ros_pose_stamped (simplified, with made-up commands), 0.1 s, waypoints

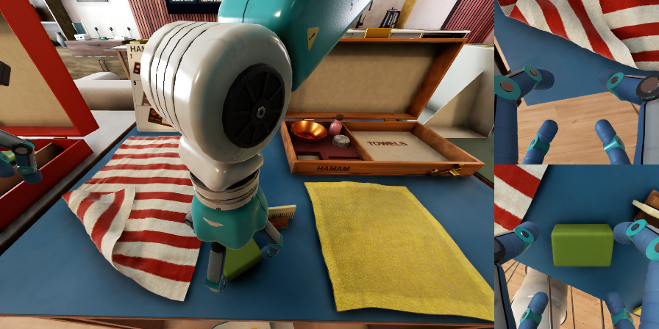R 264 -26 76, 0 1 -100, -48 -88 -1, 84, tips 0 -49 124, 48 0 123, 0 49 123, -48 0 123. L 359 251 171, 0 0 -100, 31 -95 0, 55, tips 0 34 123, 34 0 123, 0 -34 123, -34 0 123. Base. Head -14 42. Camera 158 -20 324, 72 -18 -67, -24 -97 0
right_pose: {position: {x: 0.2637, y: -0.0257, z: 0.0756}, orientation: {x: -0.969, y: 0.248, z: 0.003, w: 0.004}}
right_gripper: {position: 0.0839}
right_thumb: {thumb_x: 0.0000, thumb_y: -0.0488, thumb_z: 0.1236}
right_index: {index_x: 0.0482, index_y: 0.0000, index_z: 0.1230}
right_middle: {middle_x: 0.0000, middle_y: 0.0485, middle_z: 0.1234}
right_ring: {ring_x: -0.0485, ring_y: 0.0000, ring_z: 0.1234}
left_pose: {position: {x: 0.3589, y: 0.2510, z: 0.1708}, orientation: {x: 0.987, y: 0.159, z: 0.001, w: 0.001}}
left_gripper: {position: 0.0554}
left_thumb: {thumb_x: 0.0000, thumb_y: 0.0344, thumb_z: 0.1233}
left_index: {index_x: 0.0342, index_y: 0.0000, index_z: 0.1234}
left_middle: {middle_x: 0.0000, middle_y: -0.0344, middle_z: 0.1232}
left_ring: {ring_x: -0.0338, ring_y: 0.0000, ring_z: 0.1231}
base: {forward: 0.0000, left: 0.0000, turn_left: 0.000}
head: {pan: -0.243, tilt: 0.732}

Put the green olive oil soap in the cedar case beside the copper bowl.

right_pose: {position: {x: 0.2635, y: -0.0265, z: 0.0731}, orientation: {x: -0.969, y: 0.249, z: 0.003, w: 0.004}}
right_gripper: {position: 0.0768}
right_thumb: {thumb_x: 0.0000, thumb_y: -0.0453, thumb_z: 0.1236}
right_index: {index_x: 0.0437, index_y: 0.0000, index_z: 0.1230}
right_middle: {middle_x: 0.0000, middle_y: 0.0445, middle_z: 0.1234}
right_ring: {ring_x: -0.0445, ring_y: 0.0000, ring_z: 0.1234}
left_pose: {position: {x: 0.3595, y: 0.2513, z: 0.1706}, orientation: {x: 0.987, y: 0.159, z: 0.001, w: 0.001}}
left_gripper: {position: 0.0555}
left_thumb: {thumb_x: 0.0000, thumb_y: 0.0345, thumb_z: 0.1233}
left_index: {index_x: 0.0343, index_y: 0.0000, index_z: 0.1234}
left_middle: {middle_x: 0.0000, middle_y: -0.0336, middle_z: 0.1232}
left_ring: {ring_x: -0.0328, ring_y: 0.0000, ring_z: 0.1233}
base: {forward: 0.0000, left: 0.0000, turn_left: -0.001}
head: {pan: -0.235, tilt: 0.732}
